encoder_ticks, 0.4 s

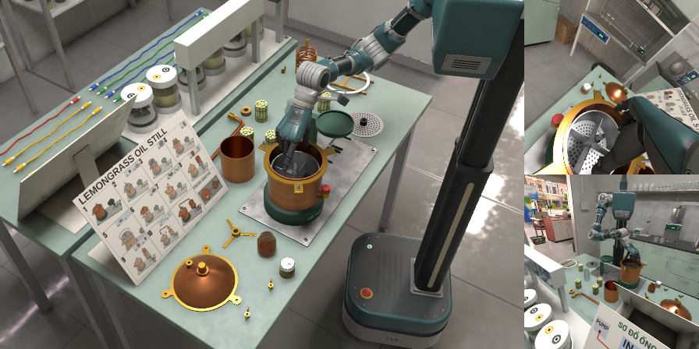R joints 29 9 -56 100 35 -70 -7, 414 175 215, -1 4 -100, 37 93 3, 72, tips 15 -12 123, 15 106 123, 6 43 75, -10 40 66, -21 39 59. Torso joints 895. Base. Camera 296 1224 1250, 14 -67 -73, -98 -19 -1
2375,2147,1410,3190,2452,1253,1973,72,15,-12,123,15,106,123,6,43,75,-10,40,66,-21,39,59,895,0,0,2048

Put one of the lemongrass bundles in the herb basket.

2387,2212,1436,3284,2504,1210,1955,48,15,3,124,15,87,125,6,44,75,-10,41,65,-21,39,59,895,0,0,2048
